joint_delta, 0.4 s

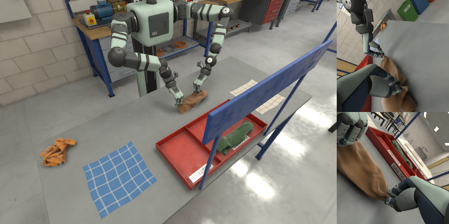R joints 81 35 74 110 50 46 -34, 482 -101 53, -1 3 -100, 99 12 0, 0, tips 12 32 104, 18 44 106, 4 42 106, -11 38 102. L joints 96 33 49 101 17 -6 -101, 453 73 52, 0 2 -100, -21 98 2, 0, tips 13 -31 105, 18 -42 105, 6 -41 106, -10 -38 102. Torso joints 835. Base. Camera 1089 -581 770, -58 39 -72, 56 83 -1

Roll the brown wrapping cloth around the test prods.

R513496529494541479515500t505528486i497482492m500493496r500500500 L522496505479513466510500t503468483i498518491m498510494r500499500 B500500500
